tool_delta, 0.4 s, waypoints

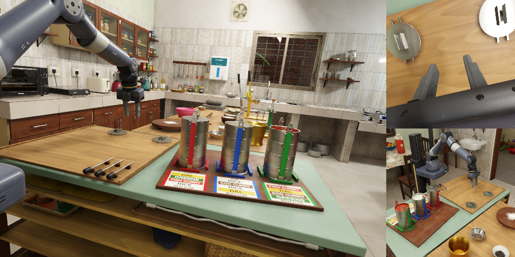R -262 182 1021, 6 97 25, 97 0 -24, 42. Base. Camera 316, 2 22 98, 100 -9 0

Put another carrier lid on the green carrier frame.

R544381578499500505500
